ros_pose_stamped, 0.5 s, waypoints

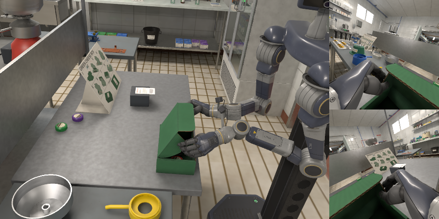R 475 -93 151, 85 19 -49, 36 -90 26, 0, tips 17 41 123, 21 59 126, 4 52 125, -12 45 121, -28 50 109. L 490 125 151, 81 -30 -50, -47 -84 -27, 0, tips 17 -40 124, 19 -57 127, 4 -50 126, -12 -47 120, -28 -49 109. Base. Camera 628 972 840, -6 -85 -53, -100 3 6
right_pose: {position: {x: 0.4753, y: -0.0933, z: 0.1515}, orientation: {x: 0.834, y: 0.227, z: 0.502, w: 0.020}}
right_gripper: {position: 0.0000}
right_thumb: {thumb_x: 0.0167, thumb_y: 0.0410, thumb_z: 0.1235}
right_index: {index_x: 0.0205, index_y: 0.0588, index_z: 0.1264}
right_middle: {middle_x: 0.0043, middle_y: 0.0515, middle_z: 0.1255}
right_ring: {ring_x: -0.0122, ring_y: 0.0452, ring_z: 0.1207}
right_little: {little_x: -0.0276, little_y: 0.0496, little_z: 0.1091}
left_pose: {position: {x: 0.4897, y: 0.1251, z: 0.1513}, orientation: {x: 0.818, y: -0.283, z: 0.501, w: 0.010}}
left_gripper: {position: 0.0000}
left_thumb: {thumb_x: 0.0166, thumb_y: -0.0402, thumb_z: 0.1238}
left_index: {index_x: 0.0194, index_y: -0.0573, index_z: 0.1267}
left_middle: {middle_x: 0.0038, middle_y: -0.0503, middle_z: 0.1255}
left_ring: {ring_x: -0.0125, ring_y: -0.0466, ring_z: 0.1204}
left_little: {little_x: -0.0278, little_y: -0.0491, little_z: 0.1092}
base: {forward: 0.0000, left: 0.0000, turn_left: 0.000}

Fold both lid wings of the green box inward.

right_pose: {position: {x: 0.4584, y: -0.0945, z: 0.1200}, orientation: {x: 0.780, y: 0.228, z: 0.579, w: 0.055}}
right_gripper: {position: 0.0005}
right_thumb: {thumb_x: 0.0106, thumb_y: 0.0554, thumb_z: 0.1174}
right_index: {index_x: 0.0201, index_y: 0.0415, index_z: 0.1203}
right_middle: {middle_x: 0.0043, middle_y: 0.0460, middle_z: 0.1221}
right_ring: {ring_x: -0.0121, ring_y: 0.0454, ring_z: 0.1207}
right_little: {little_x: -0.0277, little_y: 0.0495, little_z: 0.1091}
left_pose: {position: {x: 0.4734, y: 0.1292, z: 0.1204}, orientation: {x: 0.764, y: -0.275, z: 0.583, w: -0.018}}
left_thumb: {thumb_x: 0.0115, thumb_y: -0.0562, thumb_z: 0.1168}
left_index: {index_x: 0.0203, index_y: -0.0393, index_z: 0.1197}
left_middle: {middle_x: 0.0038, middle_y: -0.0471, middle_z: 0.1235}
left_ring: {ring_x: -0.0117, ring_y: -0.0458, ring_z: 0.1207}
base: {forward: 0.0000, left: -0.0003, turn_left: 0.000}
